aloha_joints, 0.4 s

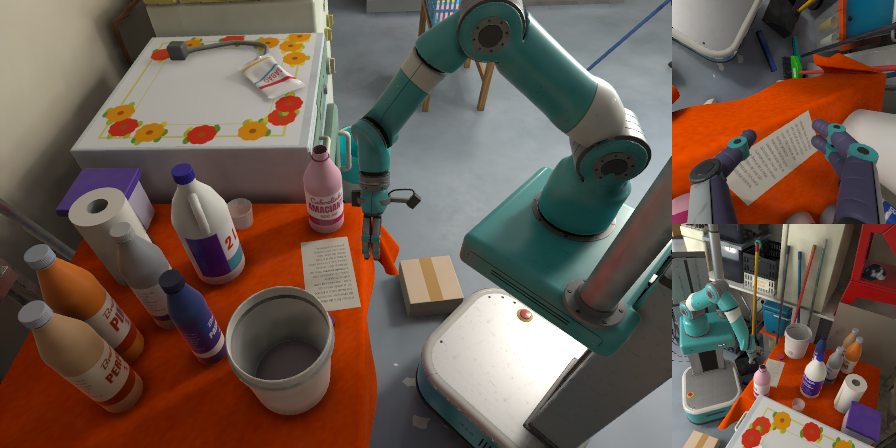R joints -35 43 107 27 50 -137, 304 294 782, -32 32 -89, -51 74 45, 56, tips 0 -35 122, 10 34 123, -10 35 123. Torso joints 490. Camera -68 696 1462, 52 -42 -74, -68 -74 -5
[-0.611, 0.756, 1.862, 0.479, 0.875, -2.398, 0.52, 0.000, -0.035, 0.122, 0.010, 0.034, 0.123, -0.010, 0.035, 0.123, 0.490]

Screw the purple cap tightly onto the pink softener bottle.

[-0.782, 0.708, 1.821, 0.375, 0.734, -2.454, 0.53, 0.000, -0.035, 0.122, 0.010, 0.035, 0.123, -0.010, 0.035, 0.123, 0.490]
